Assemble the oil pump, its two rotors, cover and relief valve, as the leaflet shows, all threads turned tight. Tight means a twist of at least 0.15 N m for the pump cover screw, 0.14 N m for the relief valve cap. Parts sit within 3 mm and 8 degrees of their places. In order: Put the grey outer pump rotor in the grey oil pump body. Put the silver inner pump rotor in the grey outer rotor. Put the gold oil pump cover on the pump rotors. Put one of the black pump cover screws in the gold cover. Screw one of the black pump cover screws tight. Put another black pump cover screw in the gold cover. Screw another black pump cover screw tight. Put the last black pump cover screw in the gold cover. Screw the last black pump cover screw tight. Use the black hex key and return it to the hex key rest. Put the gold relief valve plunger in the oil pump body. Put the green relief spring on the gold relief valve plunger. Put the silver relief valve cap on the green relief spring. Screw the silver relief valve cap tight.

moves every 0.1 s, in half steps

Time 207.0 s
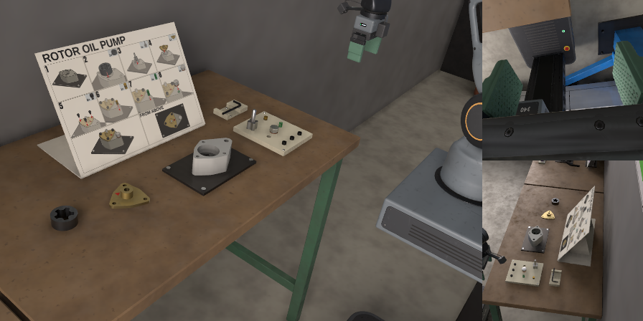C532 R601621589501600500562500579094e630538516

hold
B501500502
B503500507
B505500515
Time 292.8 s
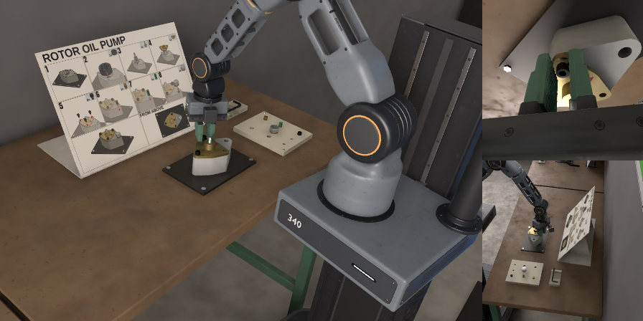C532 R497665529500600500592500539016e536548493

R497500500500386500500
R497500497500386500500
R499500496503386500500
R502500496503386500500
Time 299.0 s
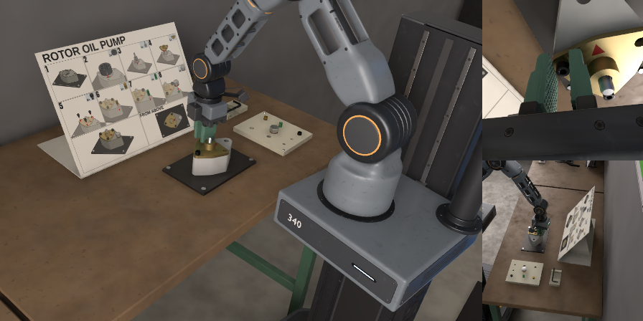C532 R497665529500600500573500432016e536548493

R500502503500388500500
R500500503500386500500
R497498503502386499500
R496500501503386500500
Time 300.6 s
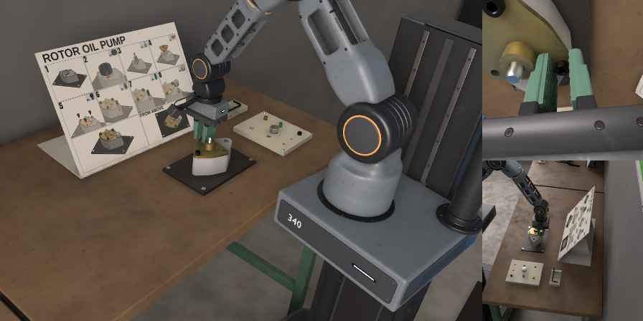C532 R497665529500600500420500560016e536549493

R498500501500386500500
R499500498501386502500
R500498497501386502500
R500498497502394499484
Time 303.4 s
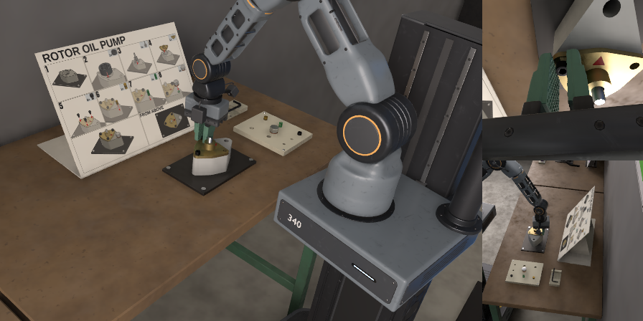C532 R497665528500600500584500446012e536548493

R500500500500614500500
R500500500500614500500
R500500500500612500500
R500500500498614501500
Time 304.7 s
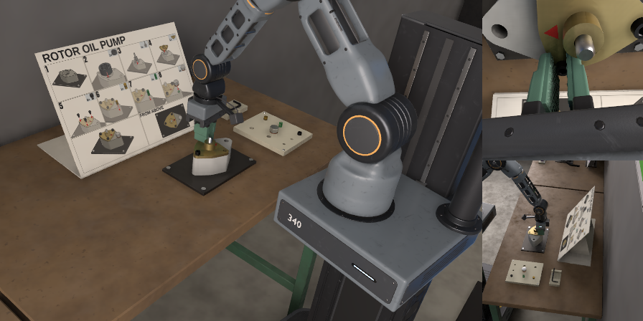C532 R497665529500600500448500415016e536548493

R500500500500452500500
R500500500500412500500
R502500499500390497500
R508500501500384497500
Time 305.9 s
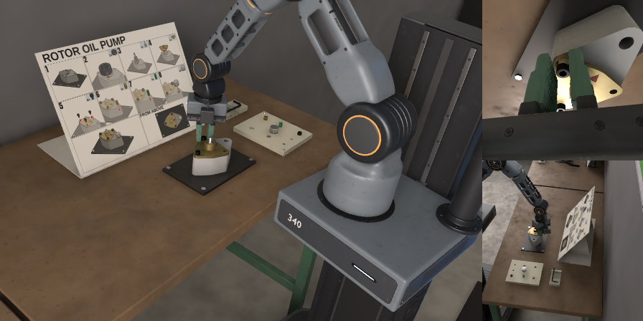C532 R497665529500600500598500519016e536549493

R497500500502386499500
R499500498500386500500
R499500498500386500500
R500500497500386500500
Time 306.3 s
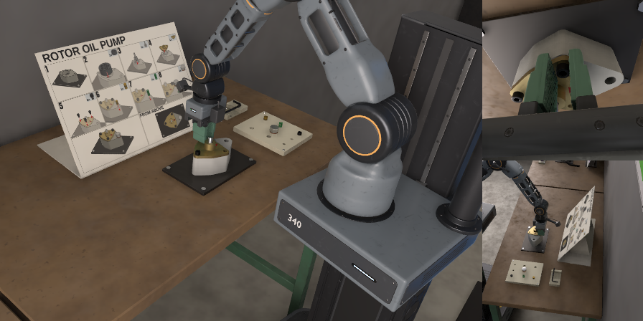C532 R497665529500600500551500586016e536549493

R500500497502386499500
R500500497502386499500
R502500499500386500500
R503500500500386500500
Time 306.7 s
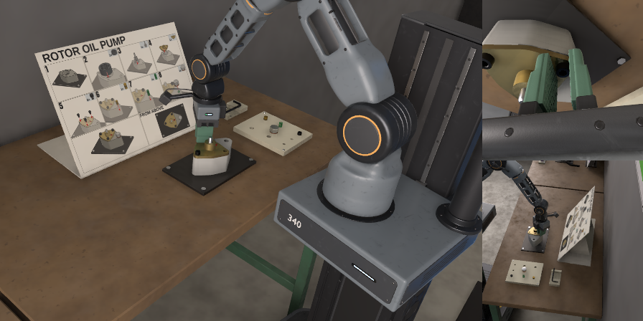C532 R497665528500600500481500598016e536549493

R504498502500386500500
R503498503500386500500
R501500502501388502500
R500500503503386500500
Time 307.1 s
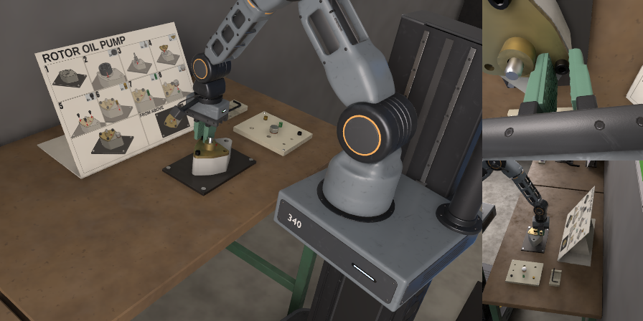C532 R497665529499600500409500542016e536549493

R498500501502386499500
R499500498502386499500
R499500496500386500500
R499500496500394500484
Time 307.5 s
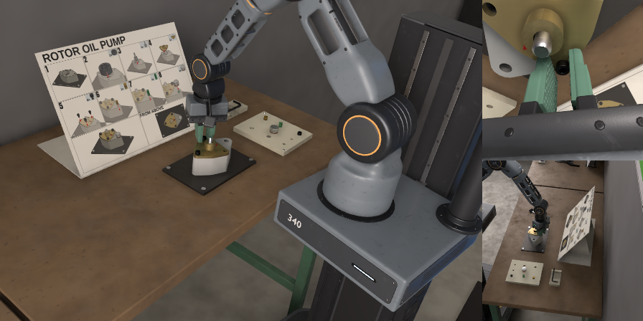C532 R497665529500600500408500461016e536549493

R500500497500434500500
R500500500500482500500
R500500500500542500500
R500500500500590500500
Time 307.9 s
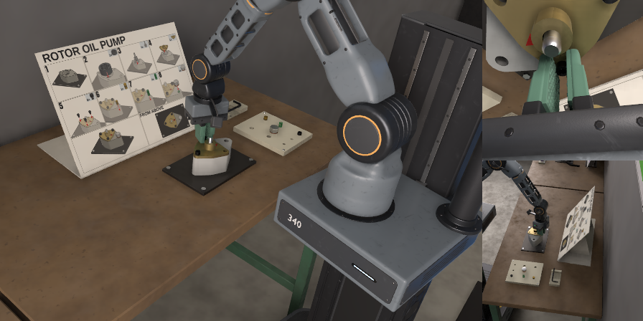C532 R497665529500600500407500463012e536549493

R500500500498612501500
R500500500498614501500
R500500500500614500500
R500500500500612500500
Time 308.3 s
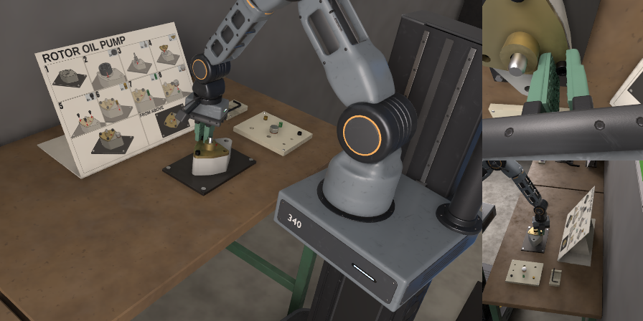C532 R497665529500600500410500544012e536549493

R500500500500614500500
R500500500498614501500
R500500500498614501500
R500500500500614500500
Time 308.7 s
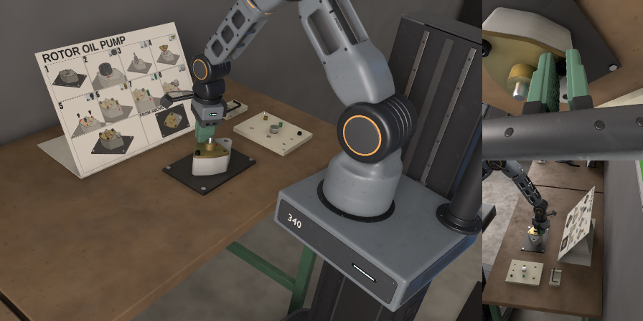C532 R497665529500600500473500596012e536549493

R500500500500614500500
R500500500498614501500
R500500500498614501500
R500500500498614501500
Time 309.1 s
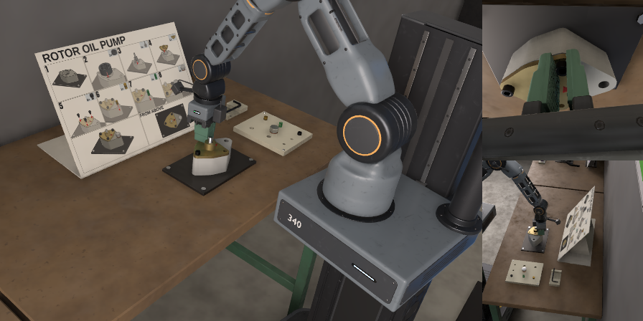C532 R497665529500600500554500584012e536549493

R500500500498614501500
R500500500498614501500
R500500500498612501500
R500500500498614501500
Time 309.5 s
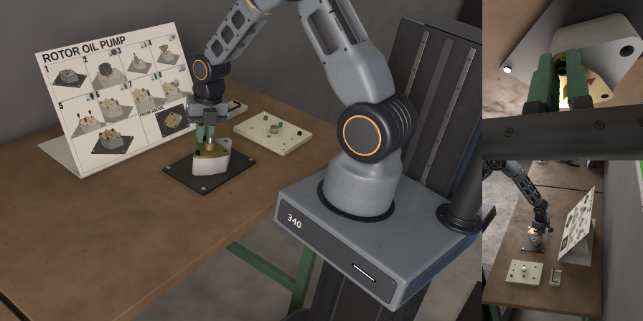C532 R497665528500600500599500517012e536549493

R500500500498614501500
R500500500498614501500
R500500500500614500500
R500500500499616498500
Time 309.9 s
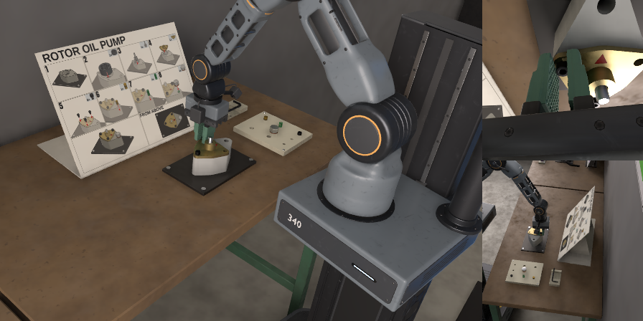C532 R497665529500600500579500439013e536549493

R500500500498616501500
R500500500498616501500
R500500500500614500500
R500500500500606500500
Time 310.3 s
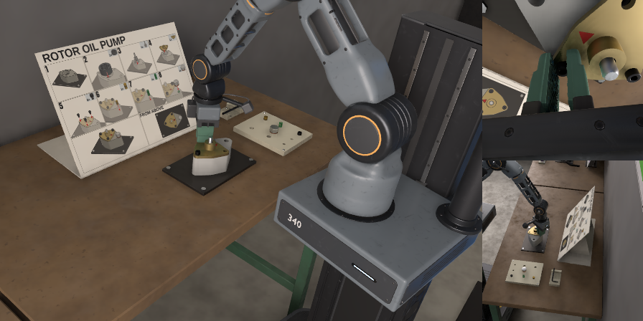C532 R497665528500600500507500400013e536549493

R500500500500568500500
R500500500
hold
hold
R500500500500502500510
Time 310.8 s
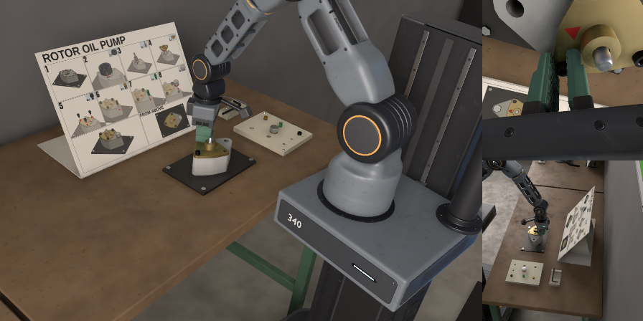C532 R497665528500600500487500401012e536549493

R500500500500502500504
hold
hold
hold
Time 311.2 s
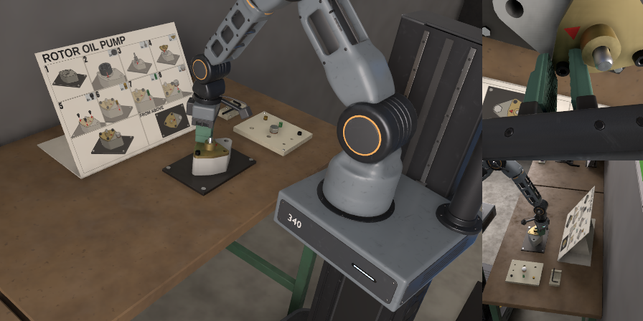C532 R497665529500600500486500401016e536549493

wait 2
R500490500
R500476500
R500454500
R505438503500498500508
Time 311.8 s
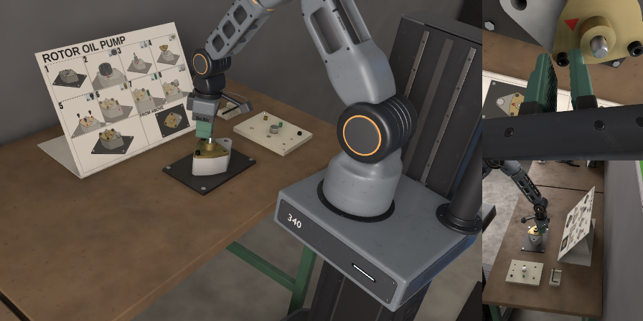C532 R497662529500600500486500401016e538546491

R522432511500488500500
R541436521500476500500
R559454534500454500500
R572472544502432499500
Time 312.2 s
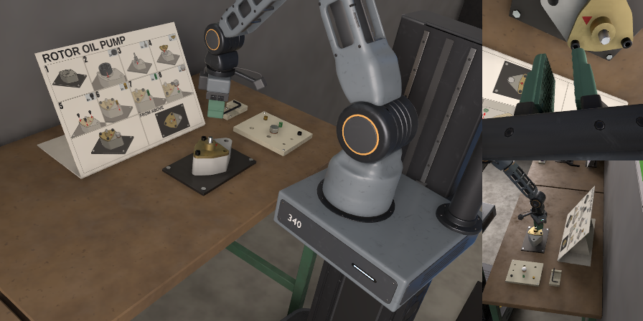C532 R503648532499600500499500400021e547539488

R579490549502412499500
R582502549502402499500
R582512549502396499500
R581516548502396499500
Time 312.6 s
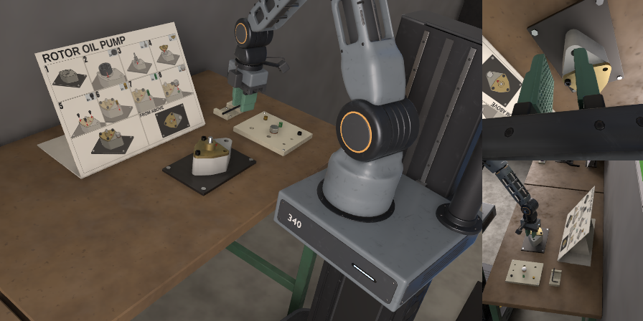C532 R520647542499600500560501420024e554538491

R581520548500394497500
R581524548500396497500
R581530548502394499500
R579532546502396499500
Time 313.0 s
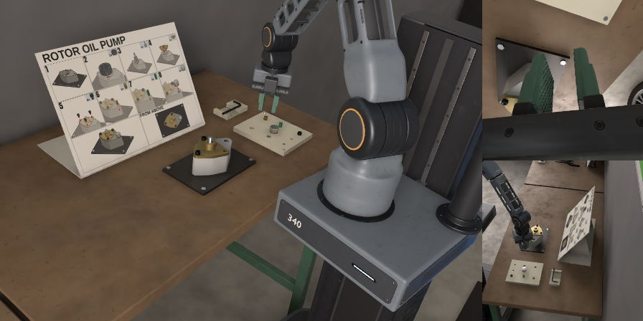C532 R539652553500600500600500493024e560541499

R577534546502396499500
R574534546502396499500
R575538544502394499500
R571538542502396499500
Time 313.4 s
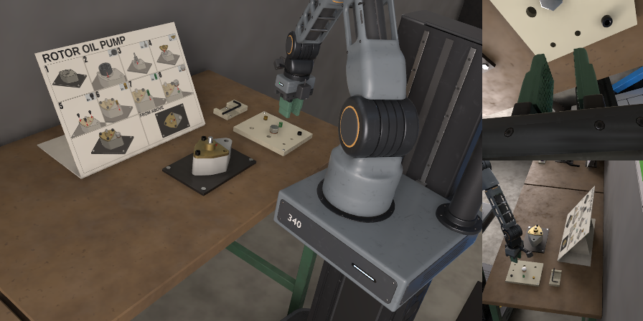C532 R555660563499600500576501565024e566546508

R560536536502406499500
R546532527502420499500
R530524517502442499500
R516516510502464499500
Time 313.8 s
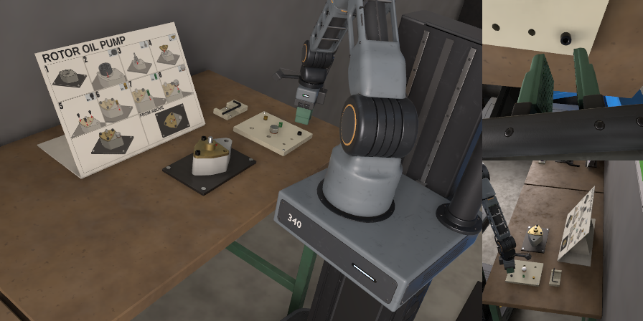C532 R565666569499600500528500596024e571552514

R505508503502482499500
hold
R500500500500500500500
hold
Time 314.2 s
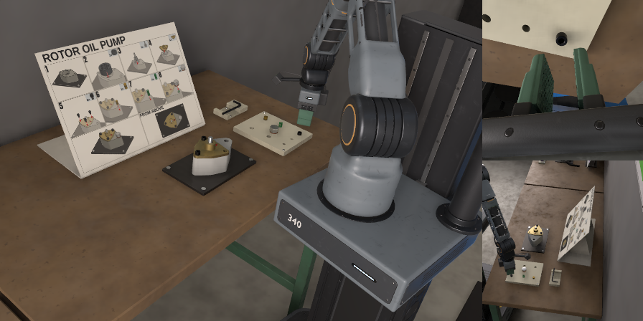C532 R566668569500600500520500598024e571553515

R500502500
R497508500
R496516501
R493530501
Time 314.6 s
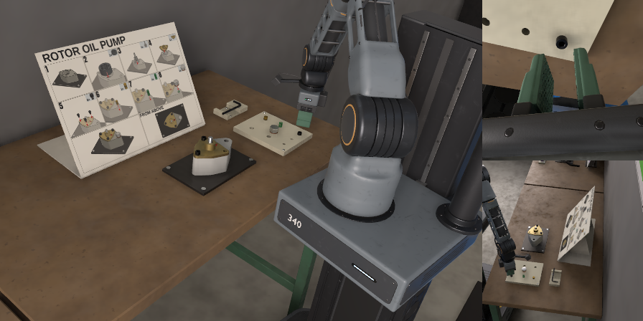C532 R566669569500600500521500598024e571554516

R493538501
R496536501
R498528501
R500518500
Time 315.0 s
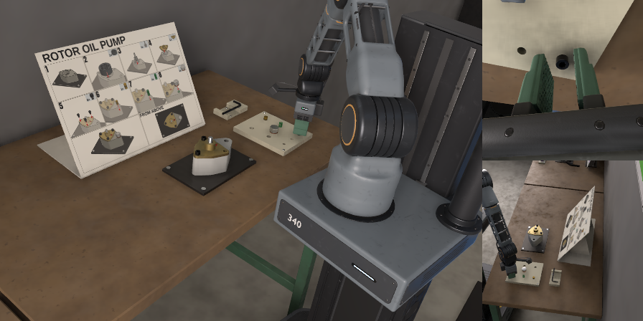C532 R565677570500600500521500598024e570558519

R500510500
R500506500
hold
hold
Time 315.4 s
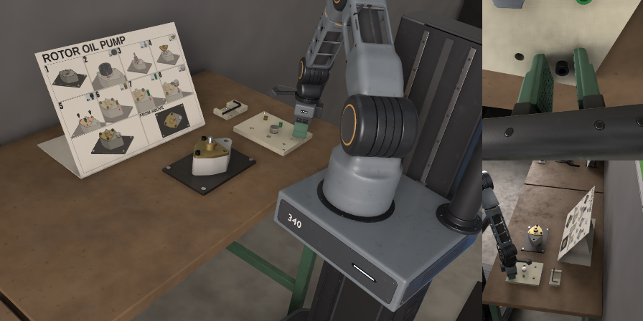C532 R565678570500600500521500598024e570559520

R499498498500500500476
hold
R500500500
hold
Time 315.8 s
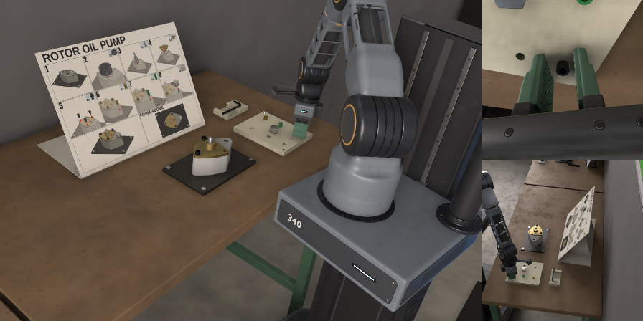C532 R565678570500600500521500598021e570559520

hold
hold
hold
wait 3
R500486500
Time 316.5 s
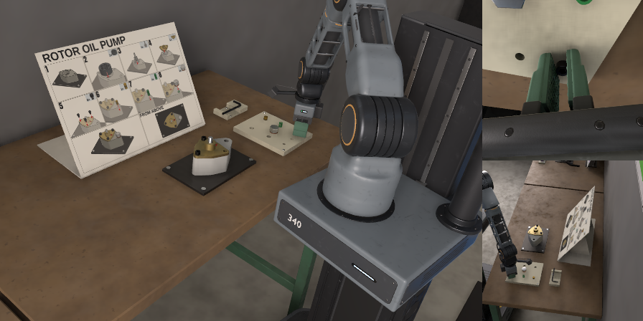C532 R565678570500600500521500598012e570559520

R499470498
R497446497
R492430494500498500500
R474426475500488500500
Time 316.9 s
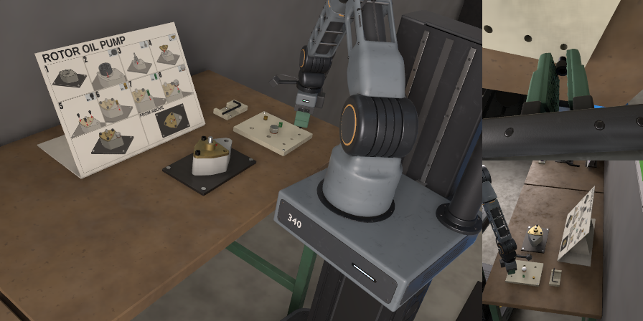C532 R564668569500600501520500598012e570553515

R453434456500472500500
R438448440499446498500
R429464432499422498500
R425476427500406500500
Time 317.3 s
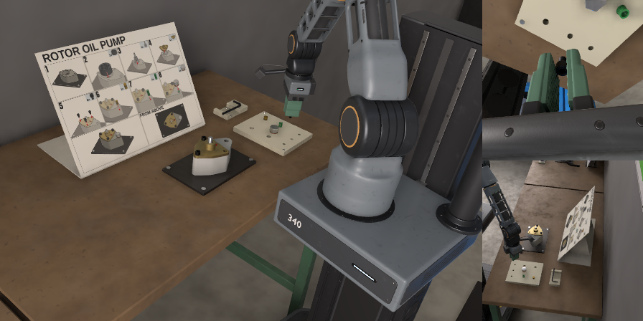C532 R552656558500600501484500599012e565542503

R422484424498400501500
R421490425498400501500
R421496425500398500500
R419502424500398500500
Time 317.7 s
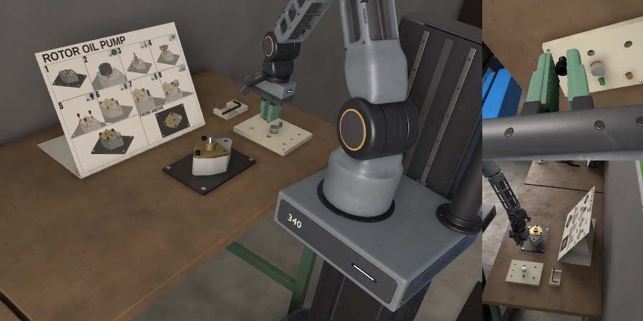C532 R536654542500600501421500562012e559538493

R419506424500398500500
R422510424498398501500
R425514427498400501500
R432520437500404500500
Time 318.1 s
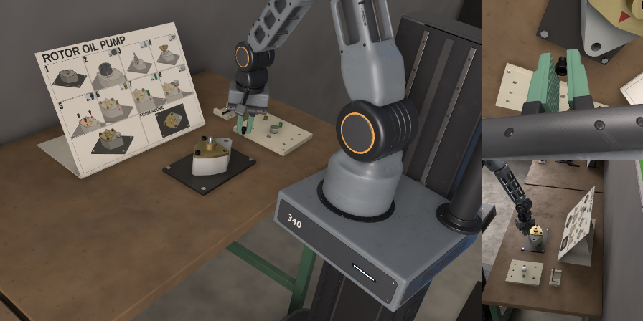C532 R519655526500600500400500492012e551537487

R444524448500410500500
R462526466498432501500
R480520482498458501500
R493512495500480500500
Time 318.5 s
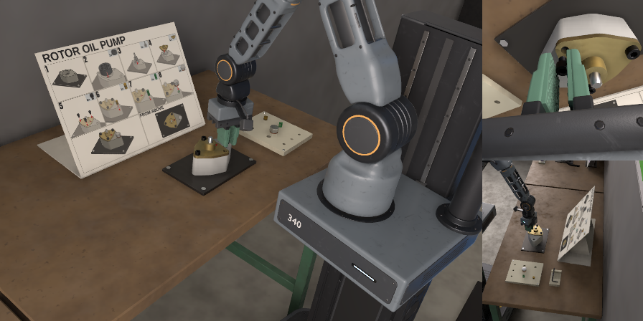C532 R511660518500600500417500445012e545539486

R497504500
hold
R500500500
hold
R500504497
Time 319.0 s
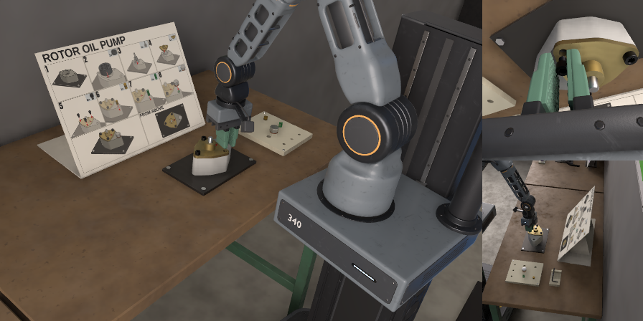C532 R511661518500600500418500443012e545540486

R499508496
R500510497
R500510500
R500510500
